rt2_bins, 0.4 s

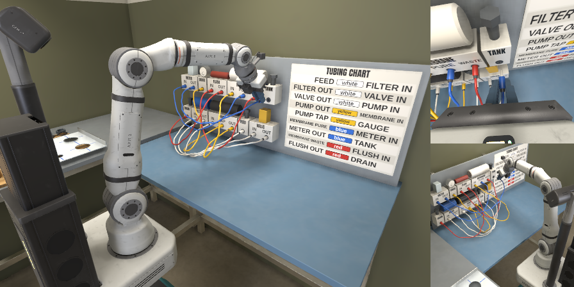R 632 -118 272, 60 -4 -80, -8 -100 -1, 13. Camera -255 -664 531, 68 61 -40, 66 -75 -2

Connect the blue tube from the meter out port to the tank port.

0 140 127 121 127 128 138 255
